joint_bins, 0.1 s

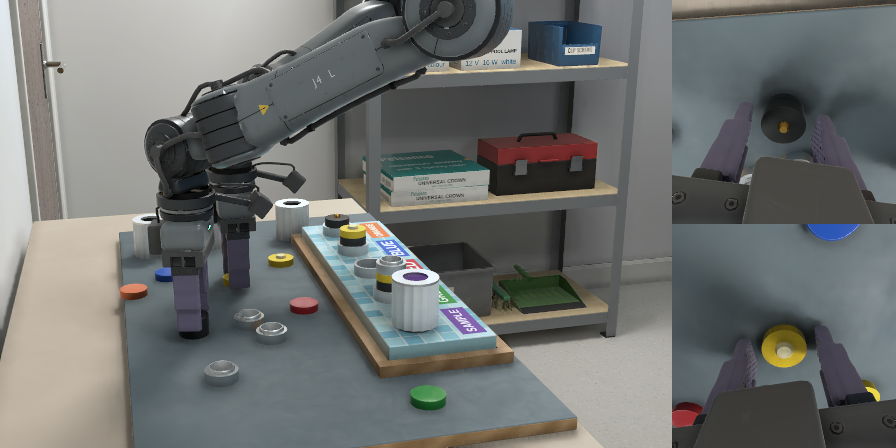R joints -8 7 -24 78 -8 -68 33, 314 -135 31, 0 0 -100, 0 -100 0, 54. L joints 10 -2 -34 60 -12 -69 31, 390 33 46, 0 0 -100, -25 -97 0, 54. Torso joints 748. Base. Camera 467 1106 474, -23 -93 -29, -97 24 -1

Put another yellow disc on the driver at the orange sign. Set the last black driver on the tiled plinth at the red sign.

128 128 128 128 128 128 128 80 128 128 128 127 128 128 128 79 128 128 128 128
